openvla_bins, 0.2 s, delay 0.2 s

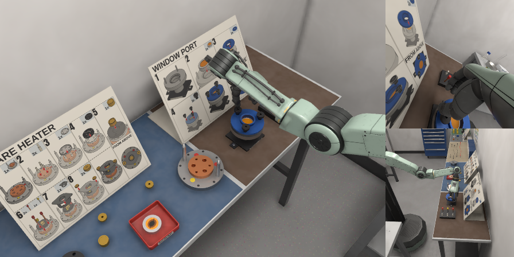R 186 -95 1266, 0 65 76, 87 -38 32, 39, tips 26 26 149, 31 84 150, 8 84 150, -13 48 79. Camera 1899, 0 -65 -76

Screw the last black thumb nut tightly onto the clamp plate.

118 136 122 128 128 128 77 125 128 128 128 128 128 128 128 128 128 128 128
